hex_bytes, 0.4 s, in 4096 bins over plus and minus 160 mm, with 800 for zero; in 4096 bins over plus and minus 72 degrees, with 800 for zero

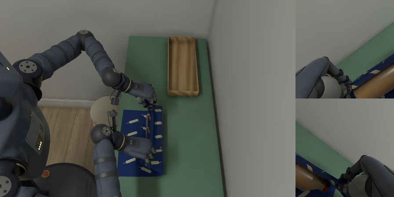R 8 987 490, 28 96 -1, 96 -28 -6, 0, tips 15 41 125, 22 52 126, 5 52 126, -12 47 122, -28 49 109. L 18 987 715, 27 96 -1, -96 27 5, 0, tips 17 -41 124, 23 -52 126, 8 -47 126, -13 -47 122, -28 -49 110. Base. Camera 1107, 1 79 61, 100 -1 0

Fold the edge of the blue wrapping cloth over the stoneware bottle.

8035DE9B7776805801FFF800800800800800800800800800800800800800800800803A3A9AF8827F880CFFF800800800800800800800800800800800800800800800800800800
